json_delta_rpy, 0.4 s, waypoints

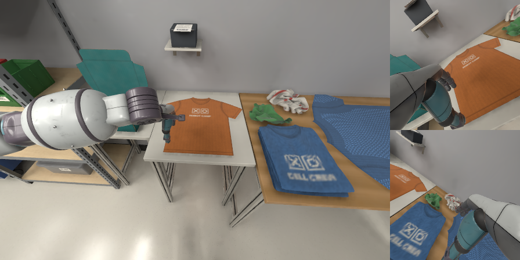R 493 -579 364, 0 0 -100, 100 0 0, 119, tips 21 -14 152, 30 130 154, 6 130 155. L 632 110 119, 0 0 -100, -100 4 0, 78, tips 21 -9 153, 30 -106 154, 6 -109 154. Base. Head 0 48. Camera 217 0 584, 67 0 -74, 0 -100 0

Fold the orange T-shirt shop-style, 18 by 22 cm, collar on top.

{"right": {"position": {"x": 0.2, "y": -0.2, "z": -0.3}}, "left": {"position": {"x": 0.5, "y": 12.1, "z": -53.0}, "rotation": {"roll": 0.0, "pitch": -0.1, "yaw": 0.1}, "grip": 0.54, "thumb": {"thumb_x": -0.1, "thumb_y": -7.1, "thumb_z": 0.1}, "index": {"index_x": 0.0, "index_y": 7.6, "index_z": 0.0}, "middle": {"middle_x": 0.0, "middle_y": 9.0, "middle_z": 0.0}}, "base": {"forward": 0.0, "left": 0.2, "turn_left": 0.0}}
